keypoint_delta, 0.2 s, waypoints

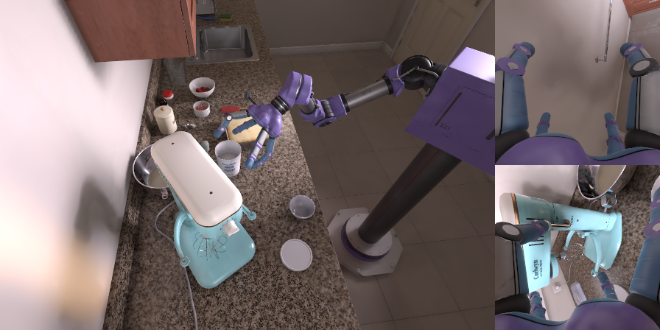R -32 651 568, -69 59 -42, 70 68 -21, 145, tips 0 -83 179, 146 0 157, 0 82 179, -146 0 158. L 1040 394 -2, -20 74 -64, -77 28 57, 195, tips 0 110 179, 110 0 179, 0 -110 179, -110 0 179. Camera 1900, 0 79 61, 100 0 0

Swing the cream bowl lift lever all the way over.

R485502515506512491510492486t500500500i500500500m500500500r500500500 L500500500501501499501501500
